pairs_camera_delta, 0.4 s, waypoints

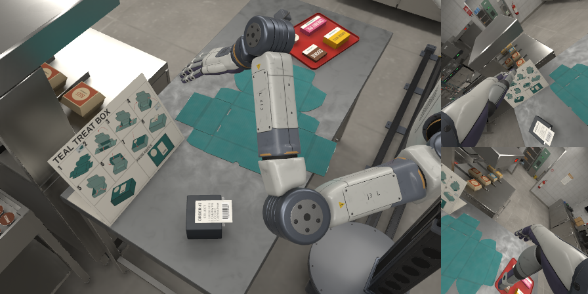R 275 -510 1169, 0 58 81, -85 -43 31, 96, tips 15 -12 123, 21 106 124, 4 106 125, -13 107 122, -28 104 102. L 7 -139 897, 0 58 81, 85 43 -31, 25, tips 59 -102 76, 27 -139 102, 5 -145 110, -17 -138 105, -38 -118 91. Base. Camera 2010, 0 -58 -81

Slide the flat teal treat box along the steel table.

R: position x=-1 y=+0 z=+0 | L: position x=+0 y=+1 z=+0 grip=-25 thumb thumb_x=-26 thumb_y=+22 thumb_z=+19 index index_x=+2 index_y=+24 index_z=+17 middle middle_x=+1 middle_y=+104 middle_z=-45 ring ring_x=+7 ring_y=+100 ring_z=-44 little little_x=+15 little_y=+81 little_z=-35 | base forward=+0 left=+1 turn_left=+0.0
